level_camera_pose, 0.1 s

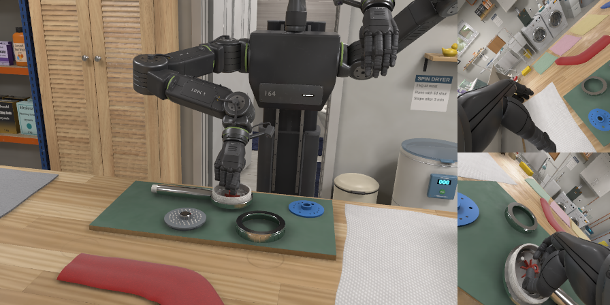R 21 409 883, -2 100 -3, -18 -3 -98, 10, tips 14 23 91, 15 54 91, 5 37 60, -8 34 54, -18 33 47. L 278 112 841, 0 100 0, 17 0 99, 81, tips 13 10 103, 18 -89 104, 3 -90 105, -11 -90 102, -24 -88 86. Camera 446, 1 33 94, 100 -2 0
R505602471498600497482497402010t500500500i500500500m500500500r500500500l500500500 L569528460500600500517500599081t500500500i500500500m500500500r500500500l500500500

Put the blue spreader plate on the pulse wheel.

R508596470498600497488497401018t500492501i499508500m500500501r500500501l500500501
